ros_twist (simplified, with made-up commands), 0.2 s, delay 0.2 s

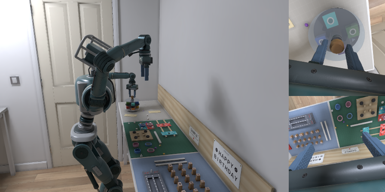R 331 -252 1313, 0 0 -100, 0 100 0, 110. L 366 591 953, 0 1 -100, -84 55 1, 41. Base. Camera 97 -1482 1551, 18 94 -27, 98 -19 0

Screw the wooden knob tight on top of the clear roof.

right_twist: {linear: {x: 0.000, y: 0.000, z: 0.000}, angular: {x: 0.00, y: 0.00, z: 0.00}}
right_gripper: {position: 0.110}
left_twist: {linear: {x: 0.000, y: -0.005, z: -0.001}, angular: {x: 0.01, y: -0.02, z: 2.22}}
left_gripper: {position: 0.041}
cmd_vel: {linear: {x: 0.000, y: 0.000}, angular: {z: 0.00}}
